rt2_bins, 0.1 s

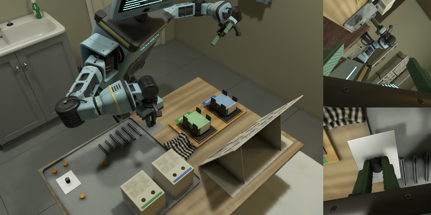R 384 -354 126, -1 0 -100, -34 -94 0, 17. L 451 243 255, -4 -98 -20, 55 -19 81, 110. Base. Camera 875 -1040 1029, -38 61 -69, 86 50 -4

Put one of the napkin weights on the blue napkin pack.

0 140 147 132 128 128 128 238 128 128 128 128 128 128 0 128 128 128
